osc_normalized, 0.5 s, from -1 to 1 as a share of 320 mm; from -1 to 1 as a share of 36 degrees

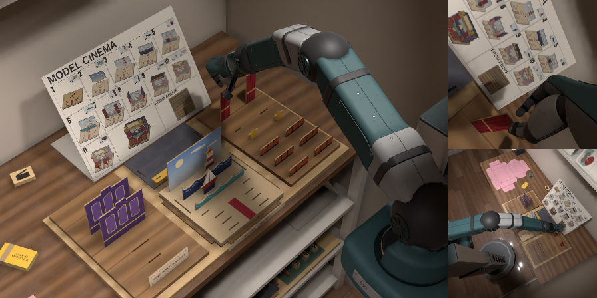R -139 -725 148, -29 -8 -95, 9 -99 6, 5, tips 15 32 125, 16 62 125, 6 44 74. Base. Camera 780 316 1380, -45 -51 -73, -75 66 0

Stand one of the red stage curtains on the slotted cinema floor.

[0.000, -0.001, -0.046, 0.000, 0.000, 0.000, 1.00, 0.002, 0.022, 0.000, 0.003, -0.025, 0.001, 0.000, 0.000, 0.000, 0.000, 0.000, 0.000]
